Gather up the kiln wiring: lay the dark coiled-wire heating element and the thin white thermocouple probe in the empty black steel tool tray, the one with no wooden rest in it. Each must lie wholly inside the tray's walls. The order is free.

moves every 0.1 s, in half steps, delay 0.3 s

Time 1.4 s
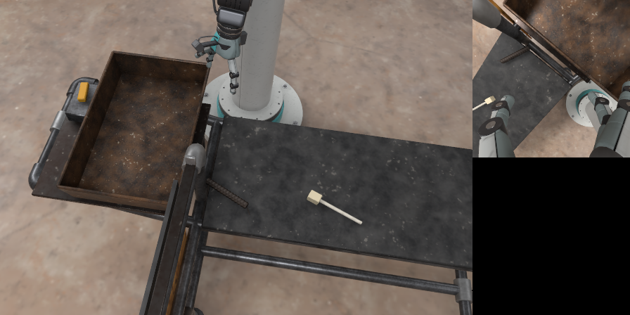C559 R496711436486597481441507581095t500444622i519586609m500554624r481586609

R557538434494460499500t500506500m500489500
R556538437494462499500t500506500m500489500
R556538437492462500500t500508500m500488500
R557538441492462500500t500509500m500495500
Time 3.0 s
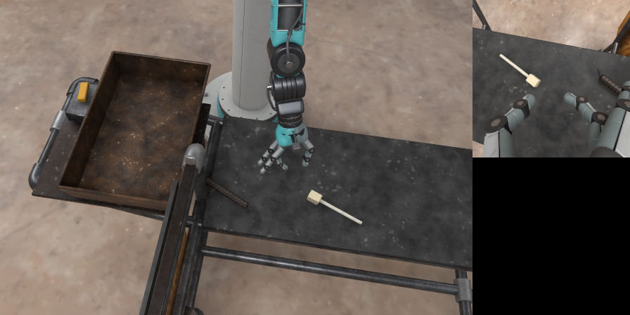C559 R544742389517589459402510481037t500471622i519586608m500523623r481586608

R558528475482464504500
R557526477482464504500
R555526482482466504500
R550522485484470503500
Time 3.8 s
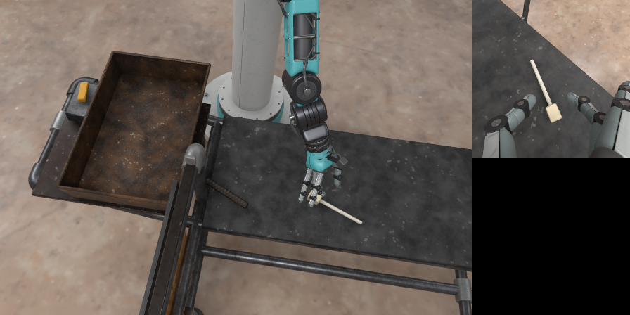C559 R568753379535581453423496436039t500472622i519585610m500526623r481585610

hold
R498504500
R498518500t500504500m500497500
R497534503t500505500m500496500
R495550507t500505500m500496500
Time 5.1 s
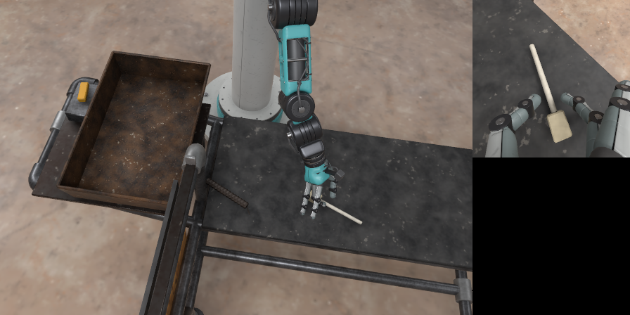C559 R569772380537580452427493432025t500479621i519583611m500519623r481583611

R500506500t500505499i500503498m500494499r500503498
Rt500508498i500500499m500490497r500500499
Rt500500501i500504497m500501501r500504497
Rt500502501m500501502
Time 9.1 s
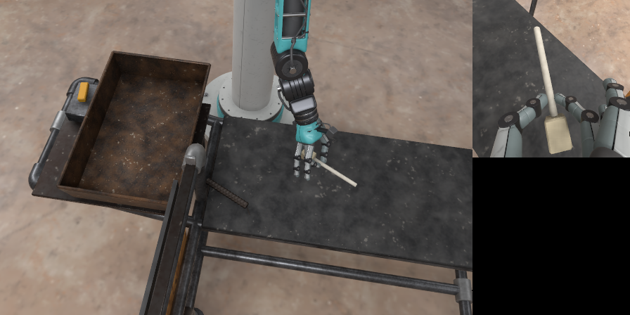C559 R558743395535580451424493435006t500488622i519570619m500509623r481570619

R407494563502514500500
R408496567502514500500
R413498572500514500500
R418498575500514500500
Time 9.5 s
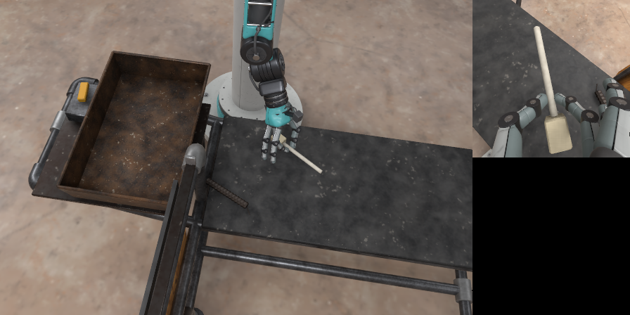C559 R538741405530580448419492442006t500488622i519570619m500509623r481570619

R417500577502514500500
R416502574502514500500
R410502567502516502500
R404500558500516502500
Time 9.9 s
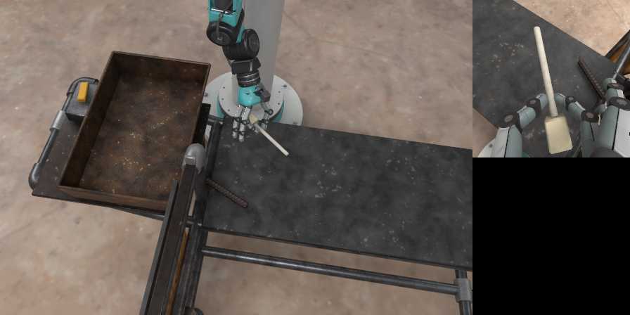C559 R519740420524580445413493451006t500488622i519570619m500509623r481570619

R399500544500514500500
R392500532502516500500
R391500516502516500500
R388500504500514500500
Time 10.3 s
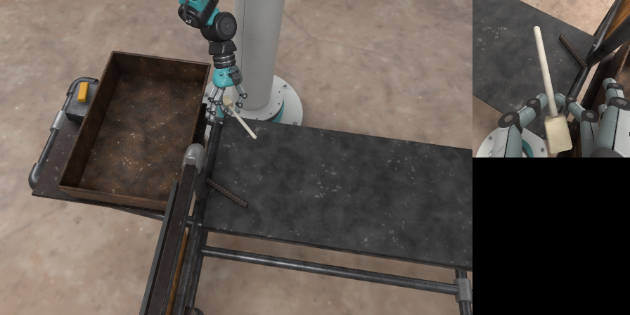C559 R501740434518581444408493461006t500488622i519570619m500509623r481570619

R390500491500514500500
R389502481502514502500
R394512476502514502500
R394526474500514500500
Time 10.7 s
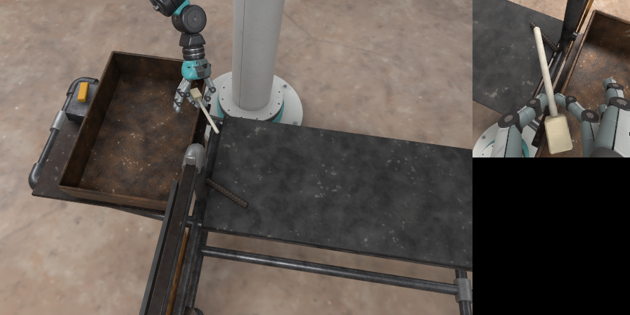C559 R478740438512581443405494471006t500488622i519570619m500509623r481570619

R407548477500512500500t500505498m500492497
R418568479500512502500m500493497
R439584485500512502500t500506498i500499501m500491497r500499501
R457592489500510500500t500507497i500498501m500489496r500498501
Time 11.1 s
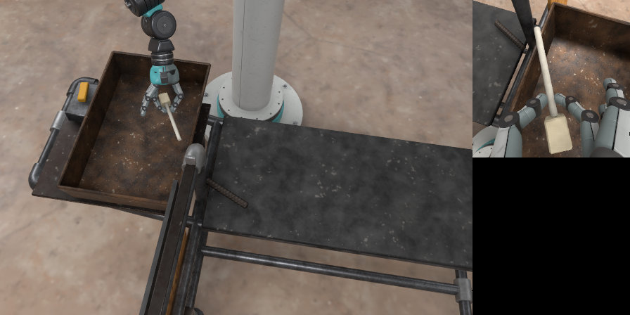C559 R455743434506581442402494481006t500488622i519570619m500509623r481570619

R474592493500506500500t500508497i500497502m500488495r500497502
R487582497500504502500t500509496i500497502m500486494r500497502
R496568499t500510496i500497501m500485493r500497501
R498554498t500511495i500498500r500498500
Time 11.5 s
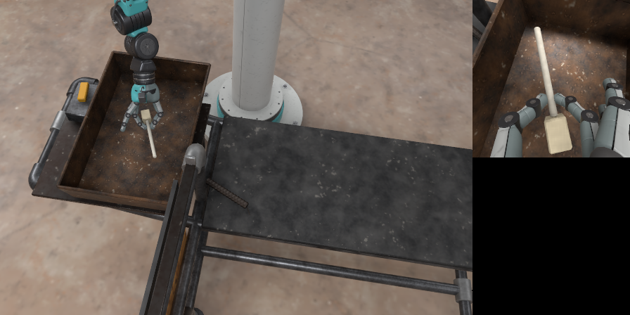C559 R442760430502582442401494488006t500489622i519570620m500509623r481570620

R500538500500500500500t500508497i500499500m500490495r500499500
R500526502t500505498m500494497
R500512500i500502499r500502499
Ri500503499r500503499
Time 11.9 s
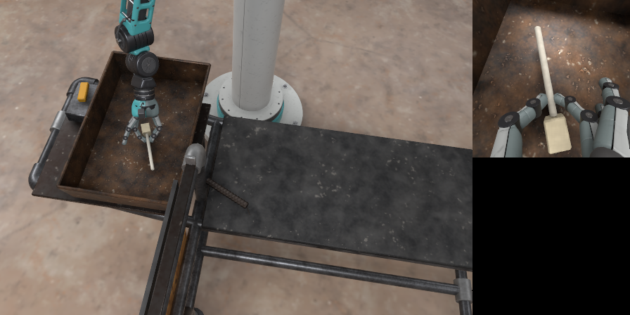C559 R440774430500582442401493490005t500489621i519566622m500508623r481566622

Rm500491497
Rt500506498i500501500m500489496r500500501
Rt500505498i500499501m500491496r500499501
Rt500502499i500499500m500497499r500499500
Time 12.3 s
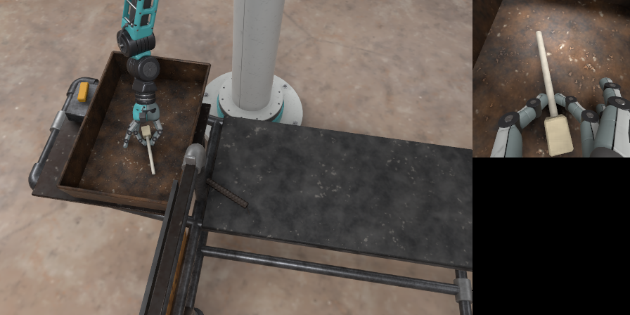C559 R440778430500582442401493490005t500489621i519569620m500509623r481569620

R500500500t500499500m500501500r500499500
hold
Rt500499500m500501500
Rt500499500m500501500
Rt500496500m500503500
R500498500t500492500i500506497m500507500r500504498
R500496500t500486500i500510494m500510500r500506497
R500484500t500486500i500511493m500512500r500515490
R502468500t500487500i500510493m500512500r500512492
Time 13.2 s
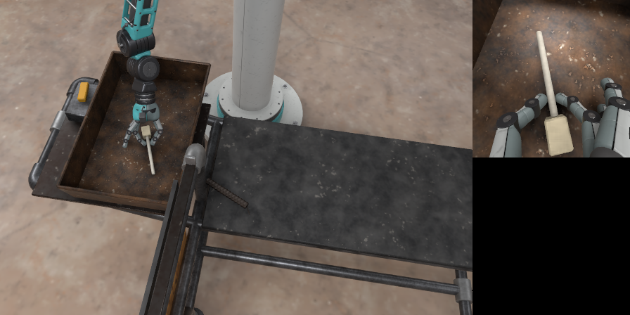C559 R440777430500582442401493490011t500486621i519568620m500512623r481569620

R504446499500498500500t500491500i500507495m500510500r500510493
R510430500502494502500i500505496r500505495
R524414497507488503500i500504497
R540408495513482503500r500503498
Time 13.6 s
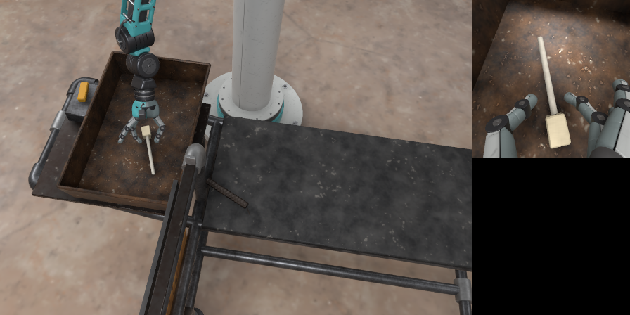C559 R440773430500582442401493490038t500472622i519580613m500525623r481582612

R558414492515478505500
R577424489516476507500i500502499
R594446488516474509500
R601466486516472509500
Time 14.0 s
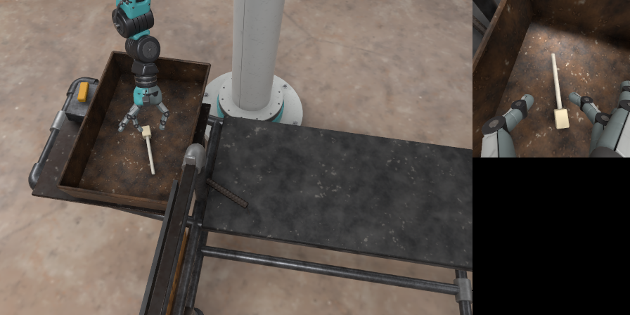C559 R446755429504585448402492480046t500469622i519584610m500530623r481584610

R605484485517472511500
R609492484517472511500
R611500484517472513500
R611502484515472513500
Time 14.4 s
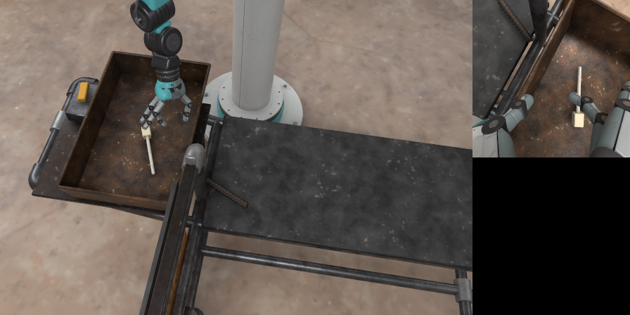C559 R465745427507591459409489461046t500469622i519586609m500530623r481586608

R611504484516472515500
R610506478514470515500
R607508466512472516500
R598514454512474516500
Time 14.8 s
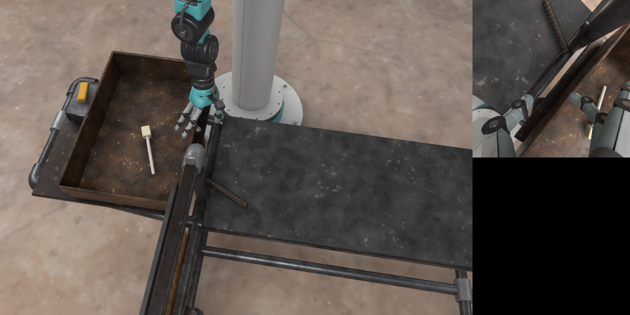C559 R488745424506595471420487442046t500469622i519586609m500530623r481586608

R578522434510474516500
R552528417508474517500
R519530410507478515500
R495530413505480513500
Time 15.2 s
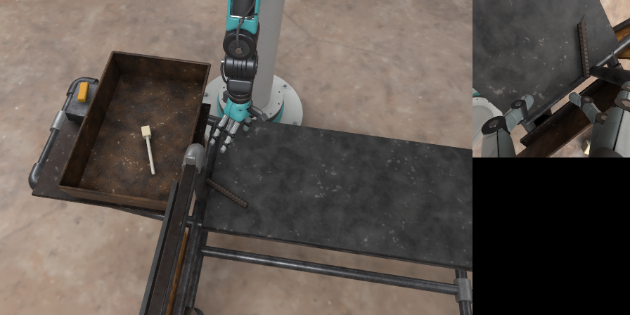C559 R509747416499598480435484425046t500469622i519586609m500530623r481586608

R480526425505484511500
R476520438502486510500
R477514452501490506500
R480512465499494504500
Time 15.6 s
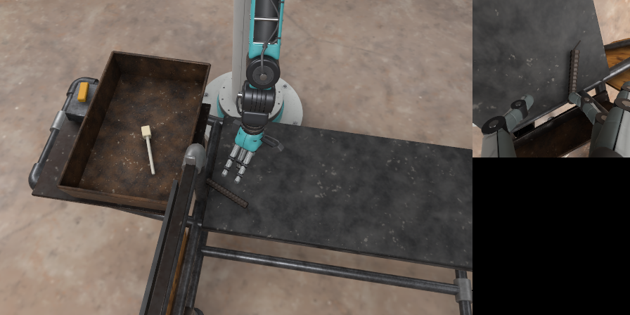C559 R512754398492598484450482415046t500469622i519586609m500530623r481586608

R489506480498496502500
R496502493
hold
hold
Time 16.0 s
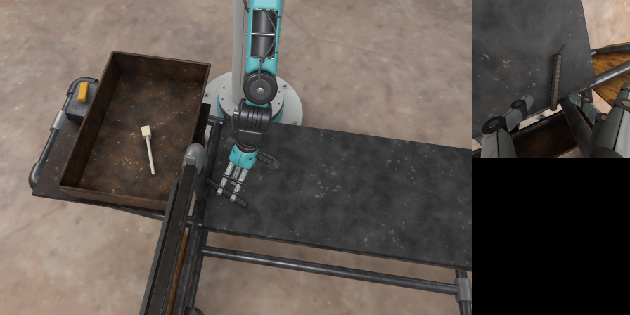C559 R508757389489598485456481412046t500469622i519586609m500530623r481586608

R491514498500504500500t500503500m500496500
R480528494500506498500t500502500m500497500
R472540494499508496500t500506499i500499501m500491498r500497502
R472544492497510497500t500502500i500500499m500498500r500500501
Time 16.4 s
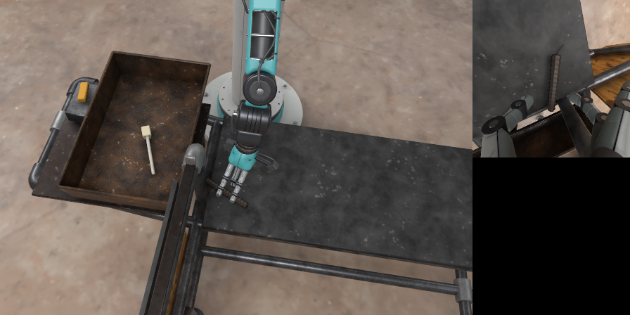C559 R508757389489598484456481412046t500469622i519586609m500530623r481586608

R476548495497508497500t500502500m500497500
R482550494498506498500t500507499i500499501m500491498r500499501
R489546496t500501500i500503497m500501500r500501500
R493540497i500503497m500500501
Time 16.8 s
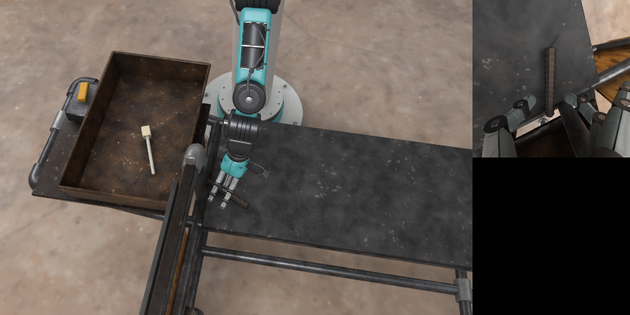C559 R502765388490598484450481415037t500472621i519585610m500524623r481585609

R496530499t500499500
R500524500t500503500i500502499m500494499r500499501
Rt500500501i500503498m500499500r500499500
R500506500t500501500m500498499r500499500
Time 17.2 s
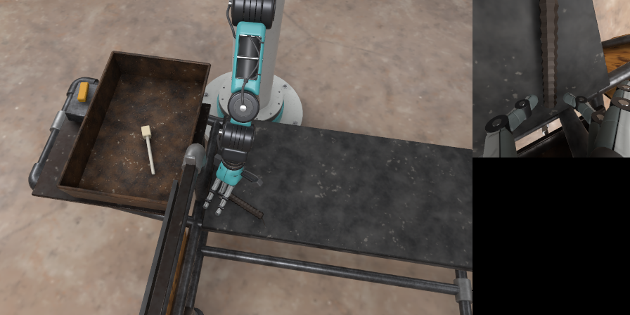C559 R500774387490598484449481416034t500474621i519584611m500523623r481586608

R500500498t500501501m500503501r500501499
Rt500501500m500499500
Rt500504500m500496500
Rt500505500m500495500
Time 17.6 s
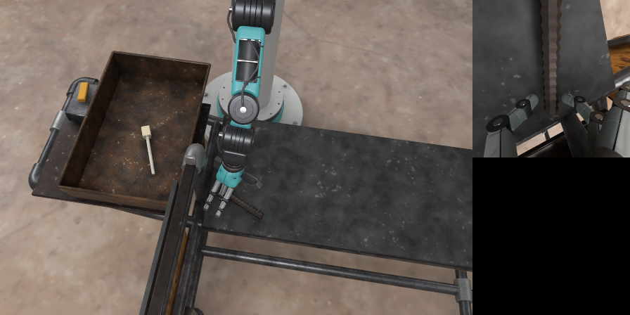C559 R500777387490598484449481416030t500475621i519585609m500520623r481585609

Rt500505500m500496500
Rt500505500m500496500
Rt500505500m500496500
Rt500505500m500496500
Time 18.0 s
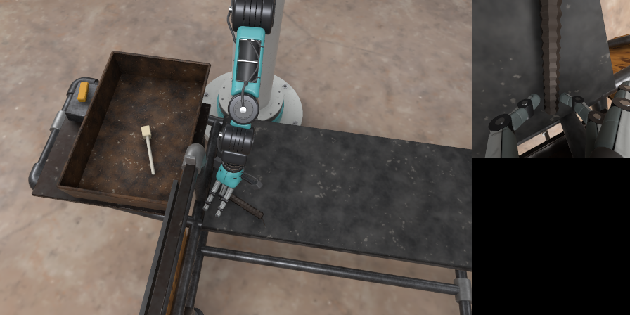C559 R500777387490598484449481416024t500478622i519585610m500517623r481586608

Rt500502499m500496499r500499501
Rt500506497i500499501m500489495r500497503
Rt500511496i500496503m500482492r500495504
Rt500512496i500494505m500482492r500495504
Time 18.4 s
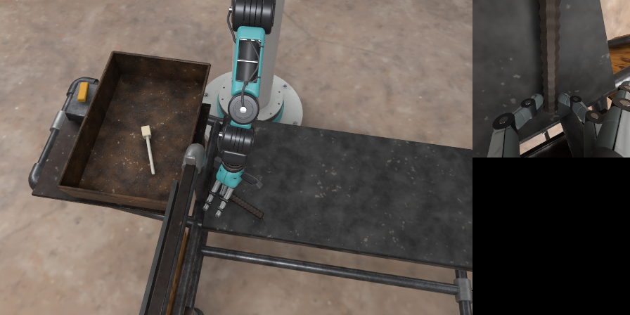C559 R500777387490598484449481416019t500482622i519585610m500516624r481586608

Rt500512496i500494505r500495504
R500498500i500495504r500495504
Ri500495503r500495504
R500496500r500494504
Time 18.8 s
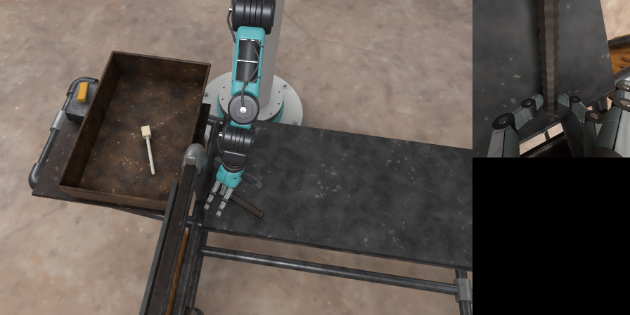C559 R500777387490598484449481416017t500482621i519581613m500514622r481582612

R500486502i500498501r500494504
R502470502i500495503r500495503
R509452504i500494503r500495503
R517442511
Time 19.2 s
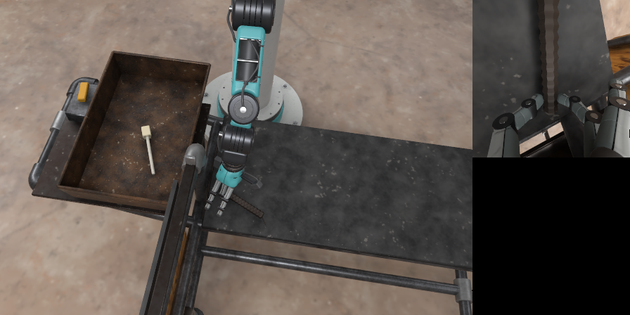C559 R500776387490598484449481416016t500483621i519575617m500514622r481576617

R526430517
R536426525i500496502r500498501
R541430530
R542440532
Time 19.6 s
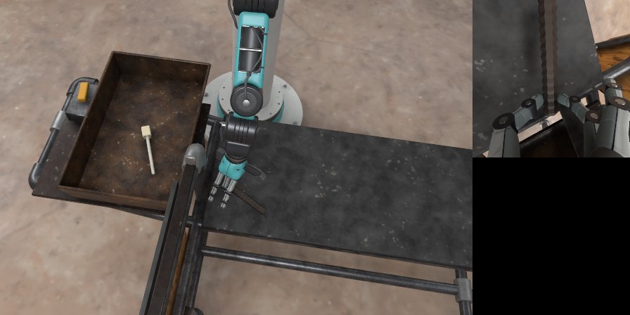C559 R503764389490598483449480416016t500483621i519569620m500514622r481571620

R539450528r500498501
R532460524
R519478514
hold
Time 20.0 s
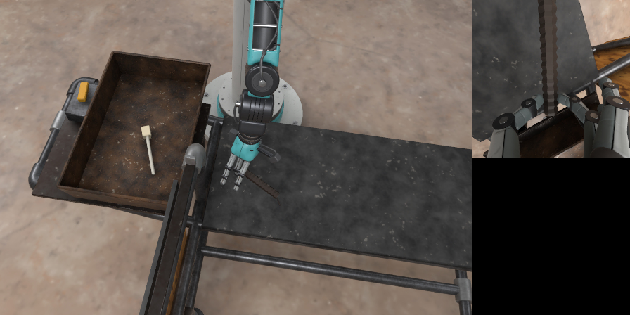C559 R511752394490598483449480416016t500483621i519566622m500514622r481569620

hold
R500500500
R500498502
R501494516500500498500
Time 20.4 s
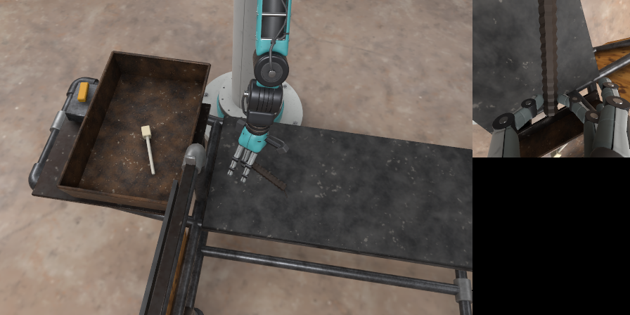C559 R514748397490598483449480416016t500483621i519566622m500514622r481568621

R503492534500502498500
R501486553500504498500
R496482566500506498500
R482482580499506496500
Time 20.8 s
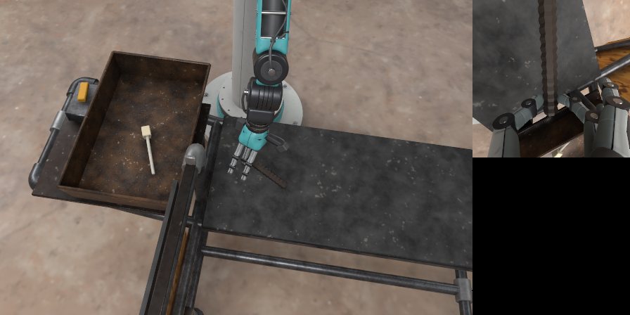C559 R514747399490598483449481416016t500483621i519566622m500514622r481568621

R470482588499506496500
R455484585497508497500
R444486582497510495500
R430490575499510494500
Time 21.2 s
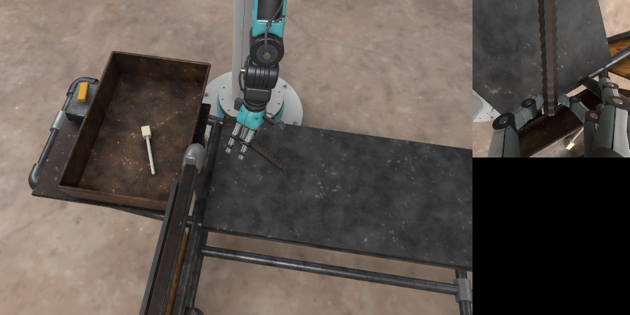C559 R512744413492598483445481419016t500483621i519566622m500514622r481568621

R423492568499508496500
R417494559497508497500
R413494554497510495500
R411496550497510495500
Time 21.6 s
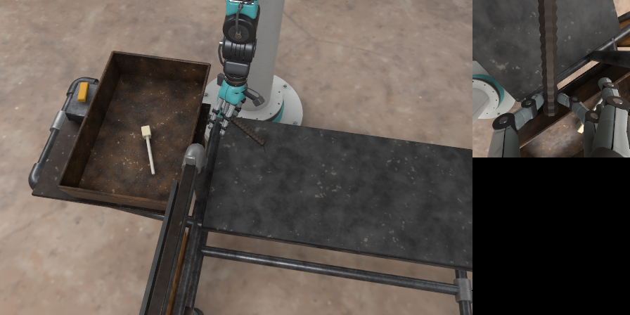C559 R500741430494598482439482423016t500483621i519566622m500514622r481568621

R413498550497510497500
R411498550497510497500
R409498551497508497500
R408496549497508497500
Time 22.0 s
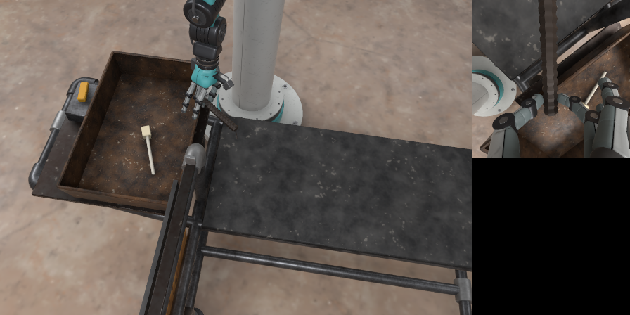C559 R482740441496598480434482427016t500483621i519566622m500514622r481568621

R408498549497508497500
R410498548497508497500
R413500550497506497500
R412512548498506498500
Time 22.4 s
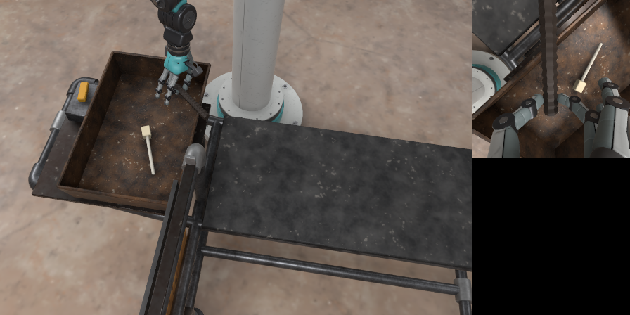C559 R463739451497598478429482432016t500483621i519566622m500514622r481568621

R416528547
R430552538
R447572528
R469588517
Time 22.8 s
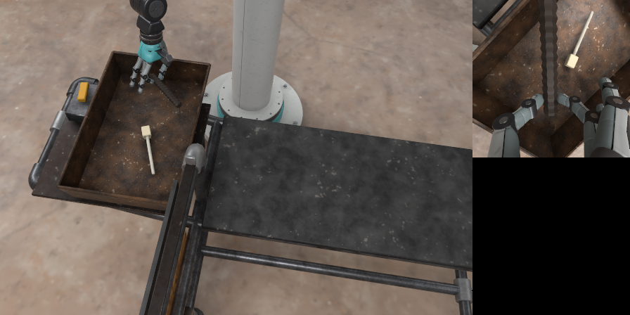C559 R445741461497597477425483436016t500483621i519566622m500514622r481568621

R485596507
R496590501
R498580500
R500566500
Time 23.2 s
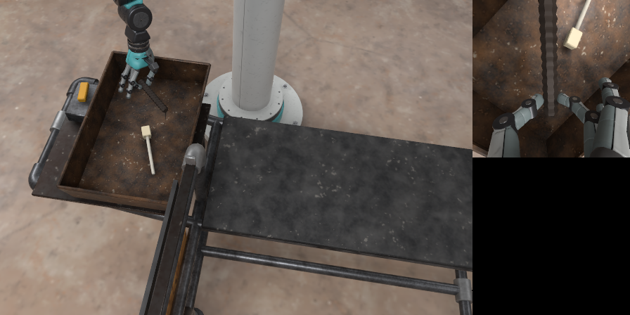C559 R435757467498597477425483436016t500483621i519566622m500514622r481568621

R500554500
R500538500
R500526500
R500512500
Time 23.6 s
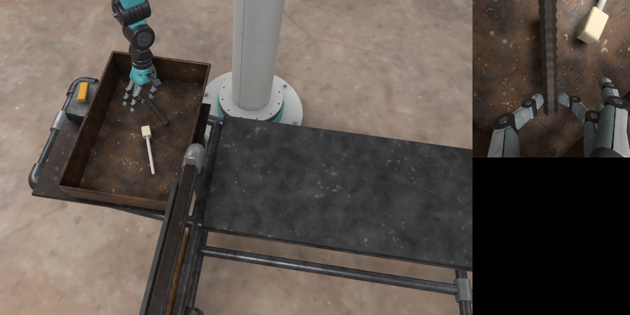C559 R435774467498597477425483436016t500483621i519566622m500514622r481568621

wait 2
R500504500t500506498m500491497
R500502500t500499500m500499500
R500500500m500501500
Rt500499500
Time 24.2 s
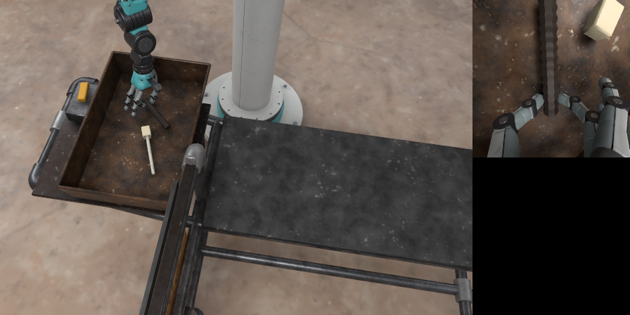C559 R435777467497597476425483436016t500483621i519566622m500514622r481568621

R500498498t500499500
Rt500498500m500500499
R500498500t500495500i500501499m500505500r500501499
R500496500t500491500i500511494m500509500r500509494
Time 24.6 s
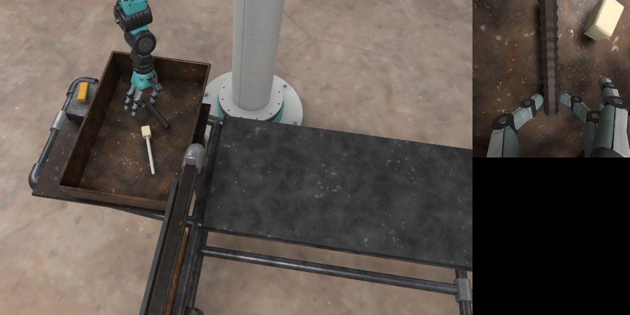C559 R435777467497597476425482436020t500482621i519566622m500516623r481568621

R500482500t500493500r500513491
R500466500t500496500i500511493m500505500r500511493
R500446500i500511492r500508494
R500430502t500498500i500510493m500502500r500506496
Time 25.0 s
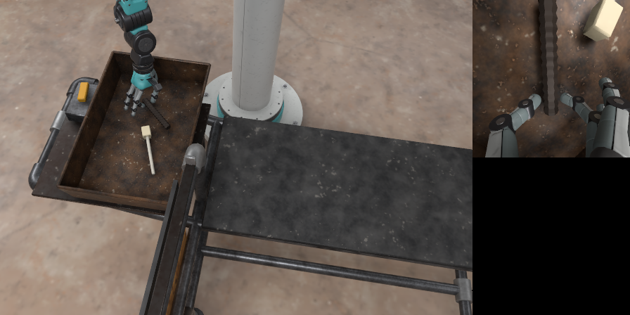C559 R435776467497597476425482436028t500478621i519568621m500520623r481569620

R503416503496502501500t500495500i500507495m500506500r500505496
R505406505493504504500t500491500i500504497m500509500r500504497
R508400507489504506500t500489500m500511500
R512400510489506506500t500488500m500512500
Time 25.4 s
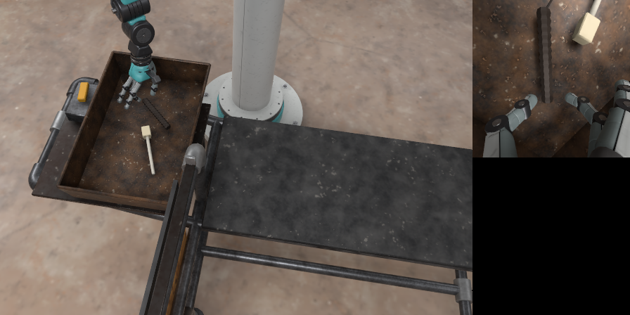C559 R435766467497597476425482436037t500474621i519582612m500525623r481582612

R515404513489506506500t500490500m500510500r500501499
R515414513489504506500
R515424513491504506500m500503500
R515438513493504504500
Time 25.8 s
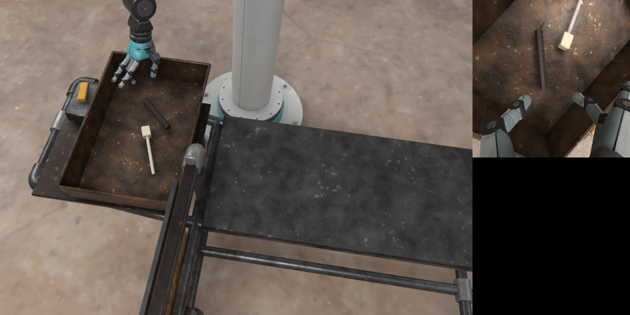C559 R437745468492595470424475440057t500464622i519586609m500536623r481586609

R515450511495502503500
R510462510497500503500
R505478505498500500500
hold
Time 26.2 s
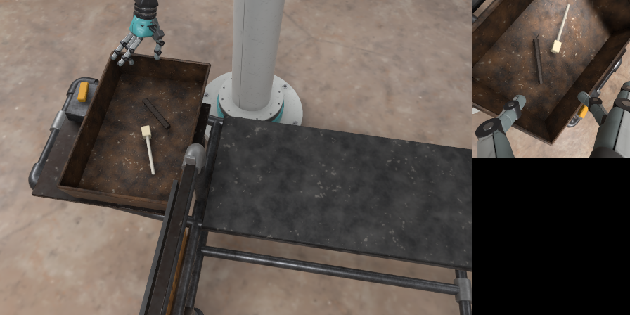C559 R440729471487592464423468444069t500458622i519586609m500542623r481586608

hold
hold
hold
hold
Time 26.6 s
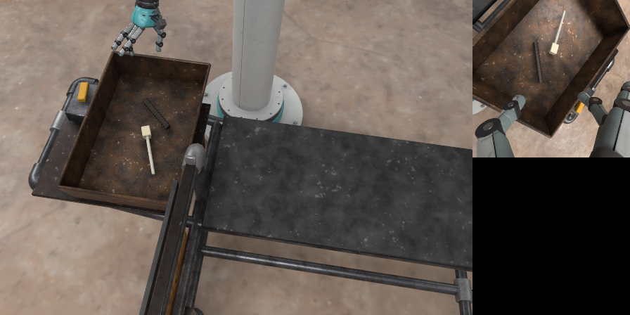C559 R441724472486592462424466445069t500458622i519586609m500542623r481586608

hold
hold
hold
hold
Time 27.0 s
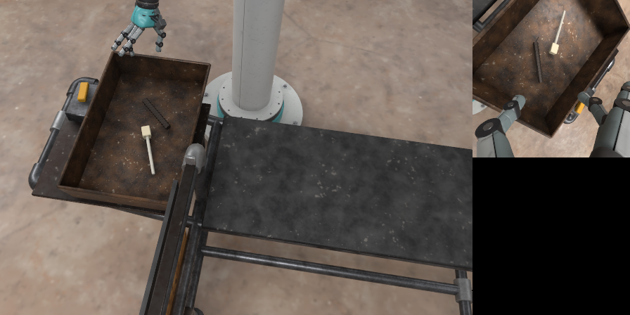C559 R441724472486592462424466445069t500458622i519586609m500542623r481586608

hold
hold
hold
hold
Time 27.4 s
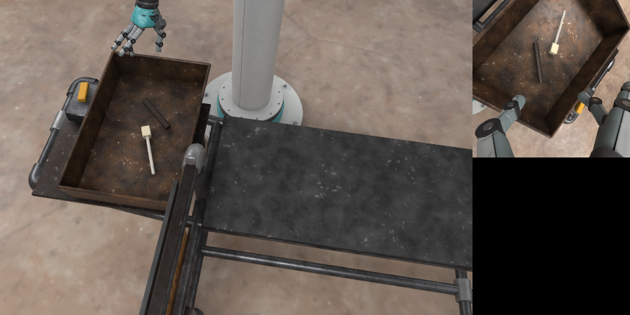C559 R441724472486592462423466445069t500458622i519586609m500542623r481586608

done
